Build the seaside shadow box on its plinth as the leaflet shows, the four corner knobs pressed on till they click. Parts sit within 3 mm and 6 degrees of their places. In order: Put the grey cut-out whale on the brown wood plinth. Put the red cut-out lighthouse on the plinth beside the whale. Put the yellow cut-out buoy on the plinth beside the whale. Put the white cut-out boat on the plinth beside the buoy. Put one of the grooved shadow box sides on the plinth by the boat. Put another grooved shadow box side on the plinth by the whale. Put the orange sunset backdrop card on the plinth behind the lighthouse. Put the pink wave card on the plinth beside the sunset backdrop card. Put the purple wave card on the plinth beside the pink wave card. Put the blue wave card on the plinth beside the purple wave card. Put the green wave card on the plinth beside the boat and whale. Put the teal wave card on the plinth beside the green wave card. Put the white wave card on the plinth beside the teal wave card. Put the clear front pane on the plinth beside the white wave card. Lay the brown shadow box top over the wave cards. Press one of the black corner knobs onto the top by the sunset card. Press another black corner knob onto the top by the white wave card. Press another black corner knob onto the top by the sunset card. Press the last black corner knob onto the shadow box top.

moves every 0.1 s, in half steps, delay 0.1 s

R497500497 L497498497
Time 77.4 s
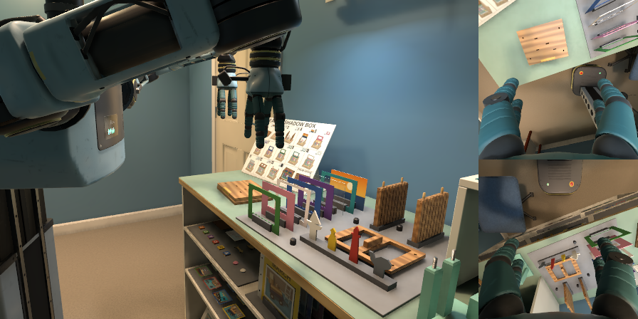C512 R513520405500600500485500599112t519434631i519566631m481566631r481434631e502476330 L490516512500600500515500401112t519566631i519434631m481434631r481566631e416481521

B501502504
B504507513
B508515526
B512523539
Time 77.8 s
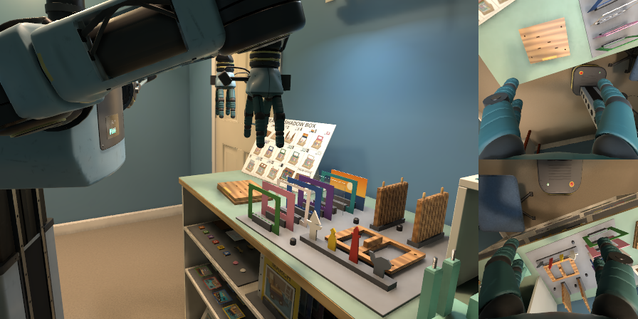C512 R513520408500600501483499598112t519434631i519566631m481566631r481434631e503476332 L488516515500600500517500401112t519566631i519434631m481434631r481566631e415481522

R500500508 B515531551
B518537562
B520542570
B521545576
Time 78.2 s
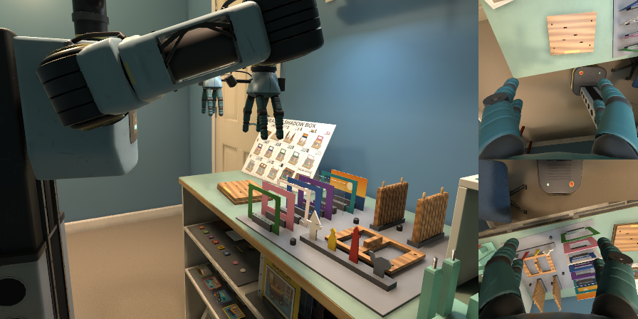C512 R514520444499600500465500594112t519434631i519566631m481566631r481434631e518476368 L469516544500600500534500406112t519566631i519434631m481434631r481566631e395481538

B522547579
B522548580
B522547579
B521545575
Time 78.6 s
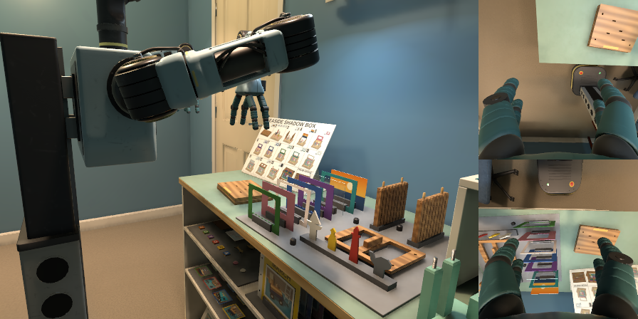C512 R505520487500600500445500583112t519434631i519566631m481566631r481434631e526476414 L438516575500600500555499416112t519566631i519434631m481434631r481566631e368481551

B520541569
B517536560
B514529550
B511522538
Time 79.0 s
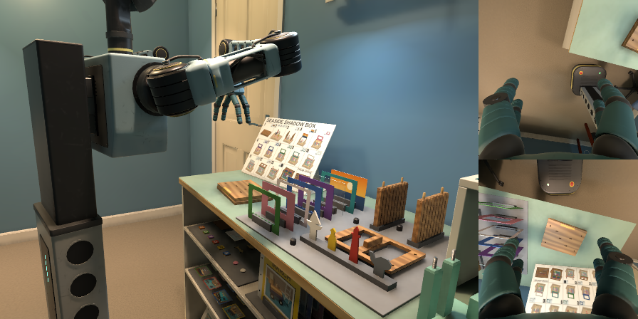C512 R492520516500600500432500573112t519434631i519566631m481566631r481434631e525476443 L413517592501600500568499426112t519566631i519434631m481434631r481566631e349481557

B508514525
B504507511
hold
hold
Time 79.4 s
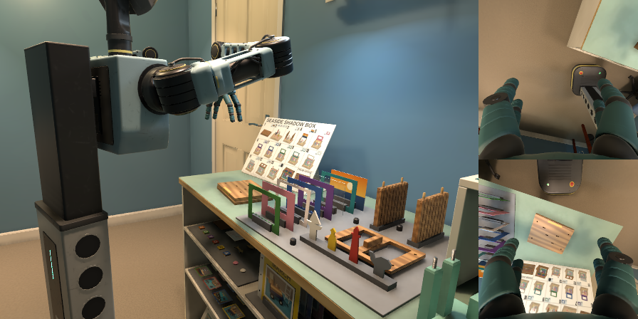C512 R486520526500600500428500569112t519434631i519566631m481566631r481434631e524476459 L402516597501600500572499431112t519566631i519434631m481434631r481566631e339481558

R499498496
hold
hold
hold
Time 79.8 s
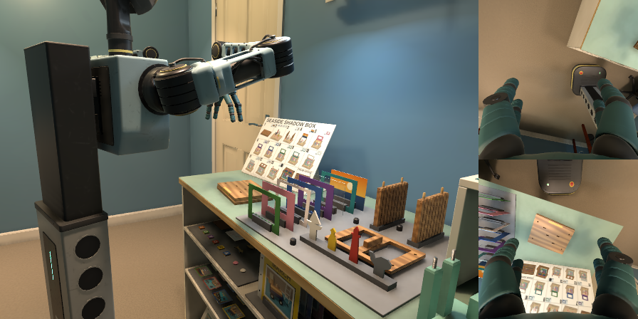C512 R486520525500600500428500569112t519434631i519566631m481566631r481434631e523476459 L403516596501600500572500430112t519566631i519434631m481434631r481566631e339481558

hold
hold
R502500493t500511500i500490500m500490500r500510500
R503502489500502500500t500512500i500488500m500488500r500512500
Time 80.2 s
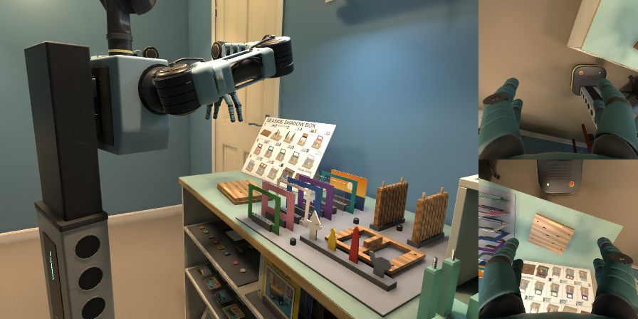C512 R487520525500600500428500569112t519434631i519565631m481565631r481434631e523476459 L403516596500600500572500430112t519566631i519434631m481434631r481566631e339481558

R513506476498508499500t500511500i500489500m500489500r500511500
R525510461498514499500t500510499i500490499m500490499r500510499
R540518437497524497500t500511500i500489500m500489500r500511500
R553524417495530497500t500511500i500489500m500489500r500511500
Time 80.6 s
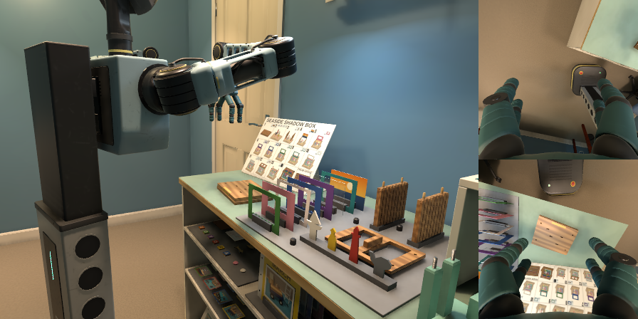C512 R490522520501600499433501574082t519452631i519550631m481550631r481450631e526477454 L403516597501600500572499430112t519566631i519434631m481434631r481566631e339481558

R564530400495536495500t500512500i500489500m500489500r500511500e537514408
R568532392493540496500t500512500i500489500m500489500r500511500e534516397
R571534388492542494500t500512500i500489500m500489500r500511500e528518388
R572534385492544494500t500512500i500489500m500489500r500511500e521526386
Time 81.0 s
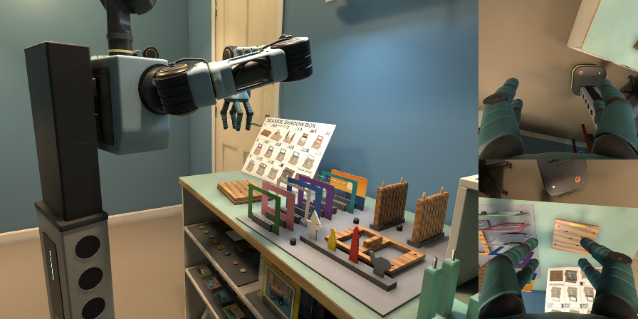C512 R500527505502600497449504586058t519465631i519539631m481539631r481461631e531479441 L403516596501600500572499430112t519566631i519434631m481434631r481566631e339481558

R572534385492544494500t500512500i500488500m500488500r500512500e512526382
R572534385494544493500t500512500i500488500m500488500r500512500
R572534385494542491500t500511500i500487500m500487500r500513500
R574536385494542491500t500506500i500488500m500488500r500512500
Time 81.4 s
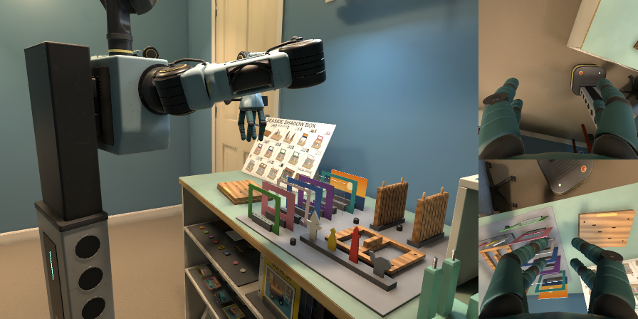C512 R514533484505600492475509597026t519481631i519524632m481524632r481476632e534485415 L403516596501600500572499430112t519566631i519434631m481434631r481566631e339481558

R572536385494542491500t500504500i500494500m500494500r500506500
R572536385494542491500t500502499i500497499m500497499r500503499
R572534385493542489500t500506498i500493497m500493497r500507497
R572534385493542489500t500501500i500497500m500497500r500502500
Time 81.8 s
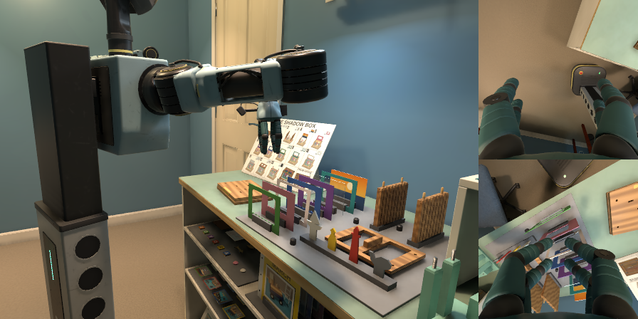C512 R527539464507599488500512599014t519486630i519516631m481516631r481484631e528493395 L403516596501600500572499430112t519566631i519434631m481434631r481566631e339481558

R572536385493544487500
R572536385495544487500i500501501m500501501r500499501
R572536385495542487500
R572534385497542486500t500499500e434530434
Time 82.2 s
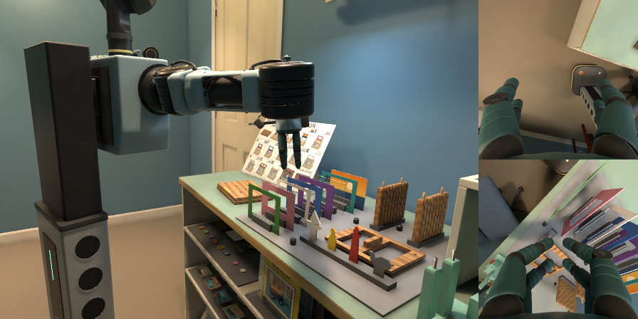C512 R538545448510598484523513596012t519486631i519514631m481514631r481485631e521497383 L403516596501600500572499430112t519566631i519434631m481434631r481566631e339481558

R572534385497542486500e438528443
R572534385497542486500e443526454
R572536385497542486500
R573534387496542484500
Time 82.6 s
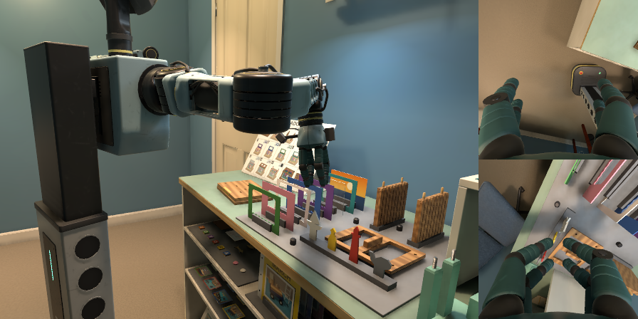C512 R552552426512597480549512586013t519485631i519515631m481515631r481485631e508503371 L403516596501600500572500430112t519566631i519434631m481434631r481566631e339481558

R573536387498540484500
R573536387498540482500
R571542388498540484500e473506484
R568546390498538484500e484510492
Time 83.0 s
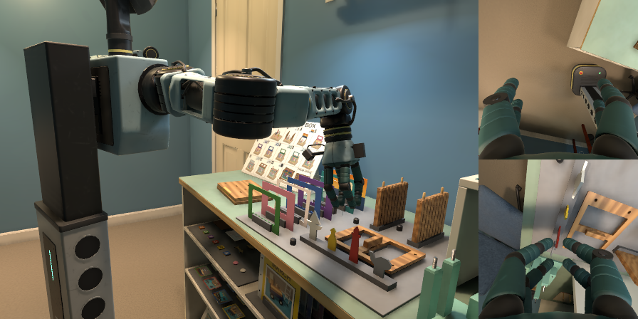C512 R564558407515596476569508572014t519485631i519515631m481515631r481485631e502504367 L403516596501600500572500430112t519566631i519434631m481434631r481566631e339481558

R562554400498536484500
R554556412499530486500
R543552432499524488500
R531542449500516490500
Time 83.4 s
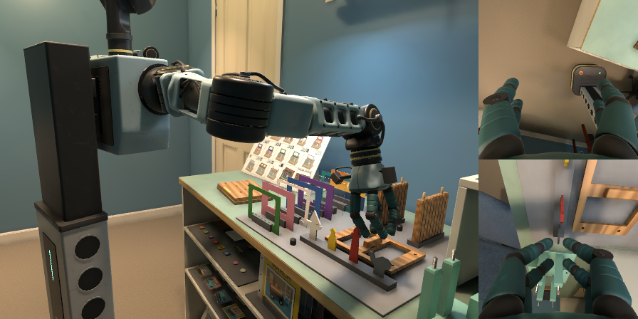C512 R573567393516595472581503558014t519485631i519515631m481515631r481485631e501505366 L403516596500600500572500430112t519566631i519434631m481434631r481566631e339481558

R519528469498510492500
R510516483499506496500
hold
hold
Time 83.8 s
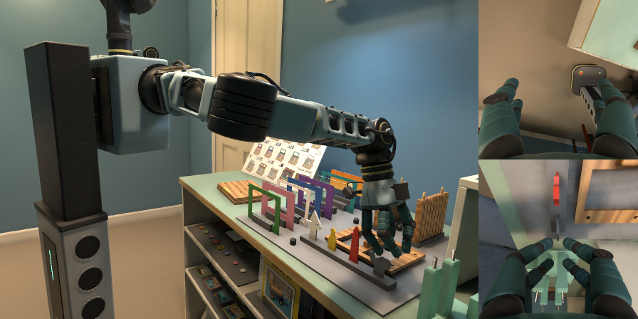C512 R577571387517594471585501553014t519485631i519515631m481515631r481485631e502504367 L403516596500600500572500430112t519566631i519434631m481434631r481566631e339481558

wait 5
R497498497
hold
hold
hold
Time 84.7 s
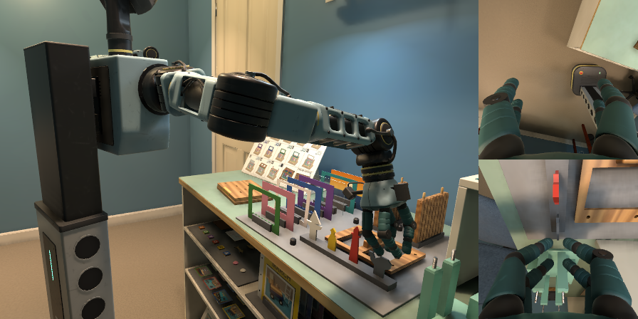C512 R577572387518594471585501553014t519485631i519515631m481515631r481485631e502504367 L403516596500600500572500430112t519566631i519434631m481434631r481566631e339481558

R496506499
R496514501500500498500
R496526501
R496534501
R496532499
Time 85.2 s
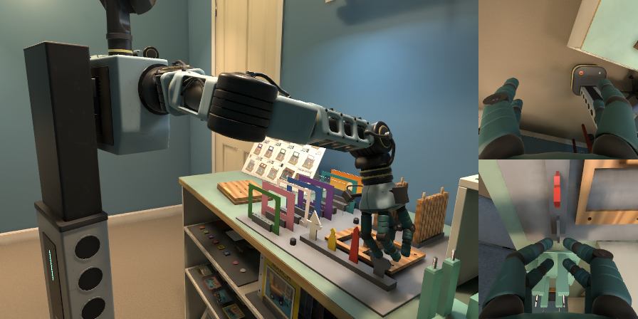C512 R577574387518594470585500553014t519485631i519515631m481515631r481485631e502504367 L403516596500600500572500430112t519566631i519434631m481434631r481566631e339481558

R496524499
hold
hold
hold
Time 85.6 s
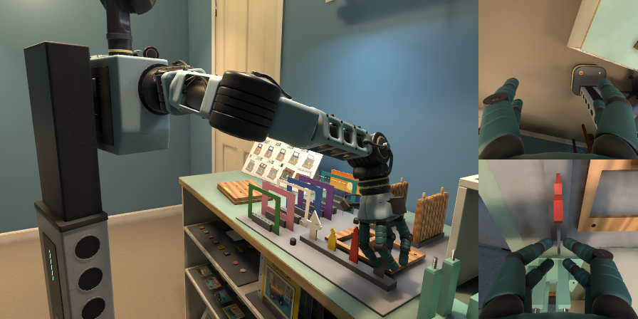C512 R576578387518594470585500553014t519485631i519515631m481515631r481485631e503504368 L403516596500600500572500430112t519566631i519434631m481434631r481566631e339481558

hold
Rt500505500i500495500m500495500r500505500
hold
Rt500505500i500495500m500495500r500505500
Rt500505500i500495500m500495500r500505500
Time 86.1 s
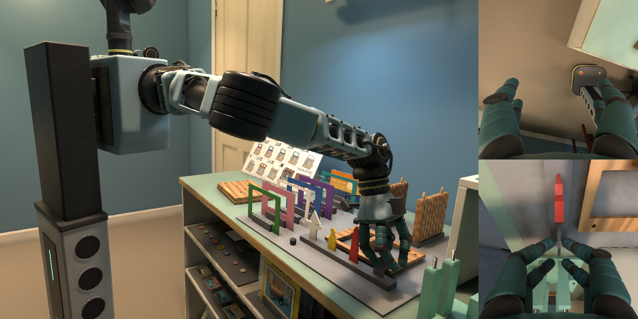C512 R576579387518594471585500553006t519489631i519511631m481511631r481489631e503504368 L403516596500600500572500430112t519566631i519434631m481434631r481566631e339481558

Rt500505500i500495500m500495500r500505500
Rt500501500i500499500m500495500r500505500
Rt500502499i500496498m500497499r500503499
Rt500505497i500491495m500493496r500507496
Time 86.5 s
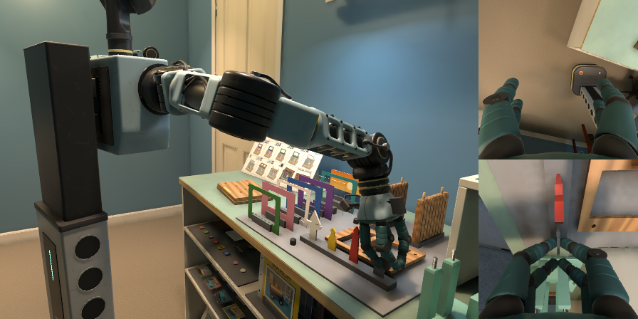C512 R576578387518594471585500553001t519492632i519509632m481507631r481493631e503504368 L403516596500600500572500430112t519566631i519434631m481434631r481566631e339481558

Rt500507497i500489495m500492495r500509495
Rt500507497m500491496
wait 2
R498496500e496510499
R499490502e493510498
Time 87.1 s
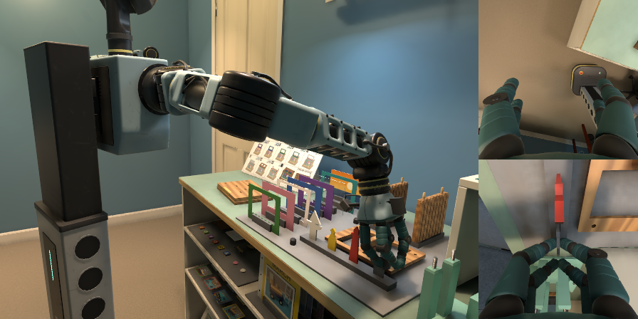C512 R576578387518594471585500553000t519493631i519508631m481506631r481494630e503504367 L403516596500600500572500430112t519566631i519434631m481434631r481566631e339481558

R495472505e493504496
R492452510e490500494
R488426519
R484404529
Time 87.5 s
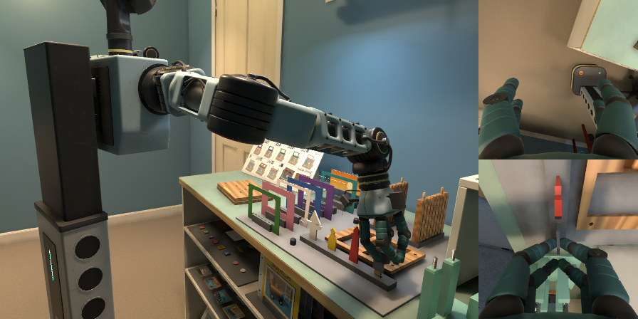C512 R576573389518594471585500553000t519493631i519508631m481506631r481494630e501505367 L403516596500600500572500430112t519566631i519434631m481434631r481566631e339481558

R478392536500502500500
R474390546
R465408560
R459430576500502500500e522500513
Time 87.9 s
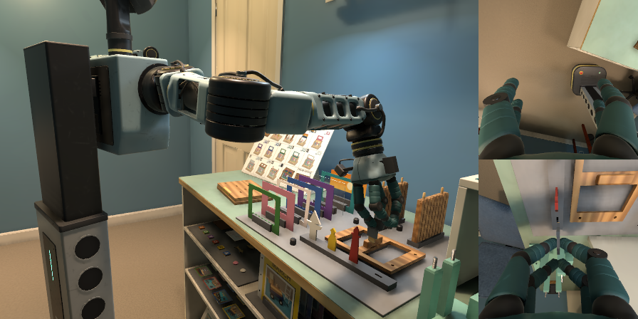C512 R573558394519594471585499552000t519493631i519508631m481506631r481494630e500504366 L403516596500600500572500430112t519566631i519434631m481434631r481566631e339480558

R451458593500504502500
R444482607
R438500616500504502500
R435510621500504502500
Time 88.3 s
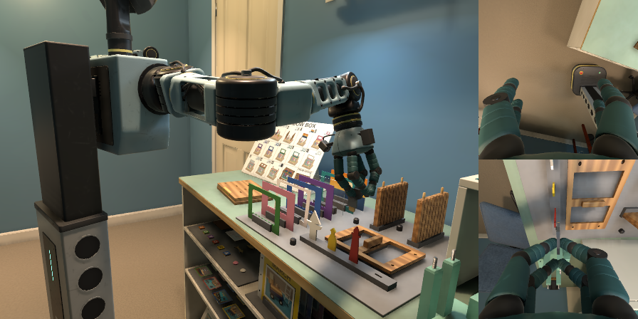C512 R564549411518594471586499551000t519493631i519508631m481506631r481494630e507503370 L403516596500600500572500430112t519566631i519434631m481434631r481566631e339480558

R434514624500506502500
R434516624
R434518624500504502500
R434518624502504501500
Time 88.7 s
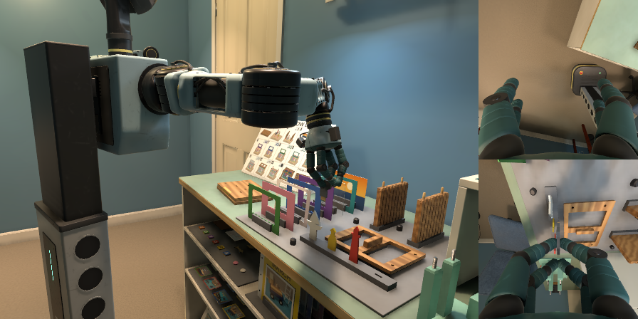C512 R555550430517594470587500549000t519493631i519508631m481506631r481494630e515500376 L403516596500600500572500430112t519566631i519434631m481434631r481566631e339481558

R432516624502504501500
R432516624502504501500e566474609 Le500502500
R432516624502504501500
R434516624502504501500 L498500499
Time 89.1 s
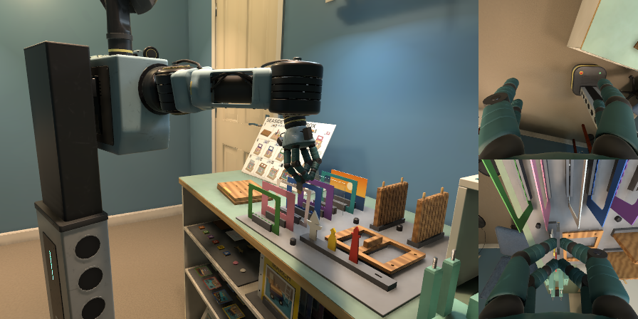C512 R543554454516594469588500547000t519493631i519508631m481506631r481494630e530495397 L403516596500600500572500430112t519566631i519434631m481434631r481566631e339481558

R434516624502504501500
R434518624502504501500
R434522624502504501500
R434524624502504501500e505498643
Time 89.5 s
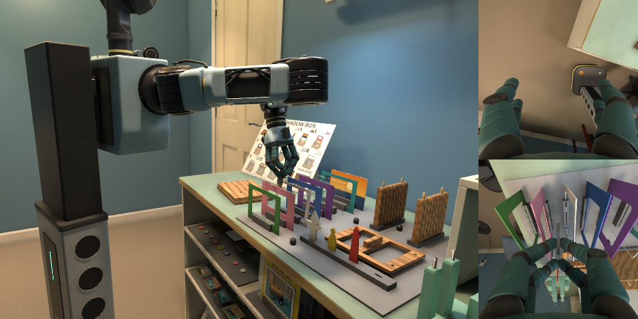C512 R533556472516594469589500545000t519493631i519508631m481506631r481494630e535493415 L403516596500600500572500430112t519566631i519434631m481434631r481566631e339481558

R433528622502504501500
R433530622502504500500
R433532622502504500500
R433534622504504501500
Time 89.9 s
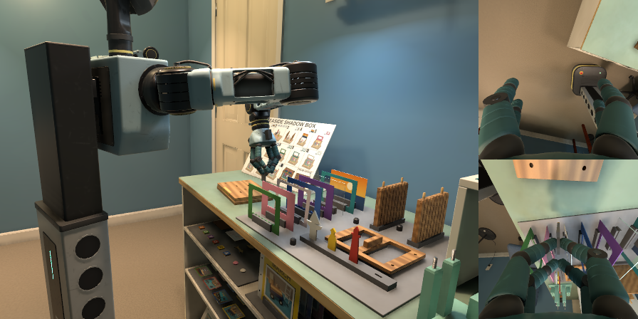C512 R521561496515594468591500542000t519493631i519508631m481506631r481494630e533495445 L403516596500600500572500430112t519566631i519434631m481434631r481566631e339481558

R435534619504504501500
R437534619504504501500e437522621
R439534612502504500500
R444532605
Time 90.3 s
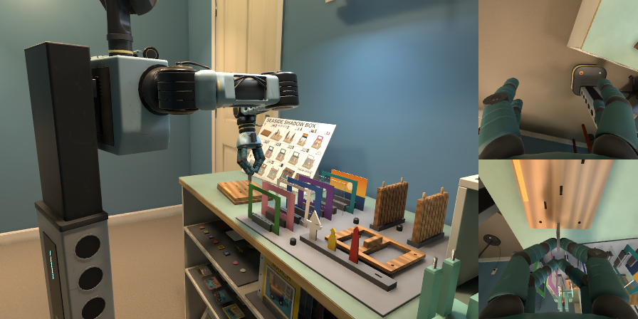C512 R512566515513594468592501540000t519493631i519508631m481506631r481494630e526498461 L403516597500600500572500430112t519566631i519434631m481434631r481566631e339481558

R451526586504502499500
R463520565
R477512539504502499500
R488508519
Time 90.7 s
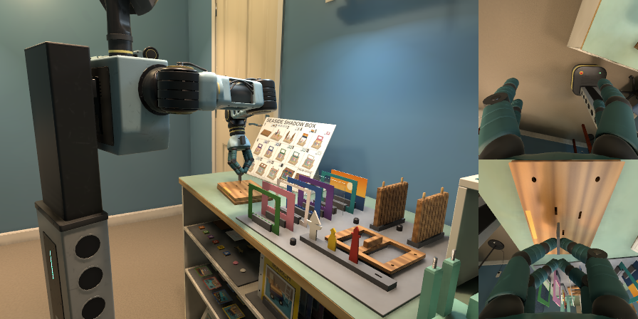C512 R503571532513594467592501538000t519493631i519508631m481506631r481494630e513503477 L402516597500600500572500430112t519566631i519434631m481434631r481566631e339481558

R496502507
hold
hold
R500500498
